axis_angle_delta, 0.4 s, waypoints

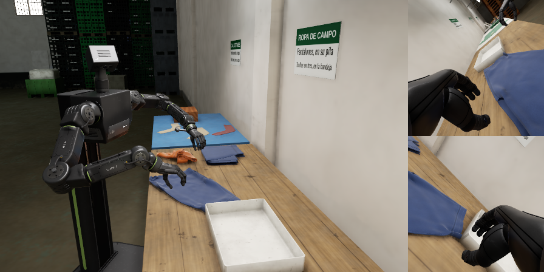R 510 -225 953, 22 13 -97, 82 51 26, 35, tips 13 15 104, 17 63 105, 3 63 105, -10 63 102, -23 66 92. L 462 236 952, 24 -24 -94, -66 67 -34, 36, tips 12 -15 104, 18 -63 105, 3 -64 106, -11 -64 102, -24 -65 92. Base. Camera 915 -1241 1470, -26 93 -28, 96 27 -1

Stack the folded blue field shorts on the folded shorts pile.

right position: 0.0 0.0 0.0; gripper: 3.5; thumb: 0.0 0.0 0.0; index: 0.0 0.1 0.0; middle: 0.0 0.0 0.0; little: 0.0 0.0 0.0
left position: 0.0 0.0 0.0; rotation: 0.97 -0.24 0.10 0.1; gripper: 3.6; thumb: 0.0 0.1 0.0; index: 0.0 -0.1 0.1; ring: 0.0 0.0 0.1; little: 0.0 0.0 0.0
base: 3.3 7.3 -11.2
